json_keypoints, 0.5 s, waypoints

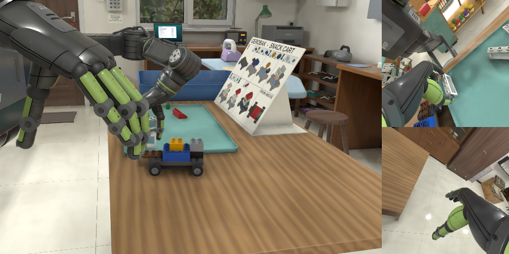R 402 -423 1046, 1 0 -100, 100 0 1, 96, tips 15 -12 123, 21 106 124, 4 106 125, -13 107 122, -28 104 102. L 371 157 847, 1 -1 -100, 100 9 0, 38, tips 15 -11 125, 15 -84 125, 6 -44 65, -10 -40 58, -21 -40 53. Base. Camera 528 -783 1180, -4 95 -31, 100 4 2
{"right": {"points": [401.2, -423.0, 1165.8, 344.2, -423.2, 1045.4, 460.2, -423.1, 1046.3], "thumb": [15.0, -12.0, 123.1], "index": [21.1, 105.6, 124.2], "middle": [4.0, 106.3, 125.3], "ring": [-12.5, 106.7, 121.6], "little": [-28.1, 104.4, 102.2]}, "left": {"points": [370.1, 158.4, 967.3, 399.4, 159.7, 847.4, 342.0, 154.6, 847.2], "thumb": [14.9, -11.5, 124.5], "index": [14.9, -84.4, 125.4], "middle": [6.0, -43.7, 64.7], "ring": [-10.1, -40.1, 57.9], "little": [-21.3, -39.7, 52.9]}, "base": [0.0, 0.0, 0.000]}

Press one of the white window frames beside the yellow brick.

{"right": {"points": [402.3, -423.4, 1165.7, 344.2, -423.5, 1045.8, 460.2, -423.5, 1045.7], "thumb": [14.9, -12.0, 123.1]}, "left": {"points": [406.8, 107.9, 1048.9, 428.5, 109.3, 929.0, 386.1, 105.9, 928.8], "thumb": [16.4, -29.3, 122.5], "index": [16.0, -67.8, 124.1], "middle": [6.0, -44.7, 62.3], "ring": [-10.6, -41.9, 56.2], "little": [-21.1, -40.6, 51.8]}}
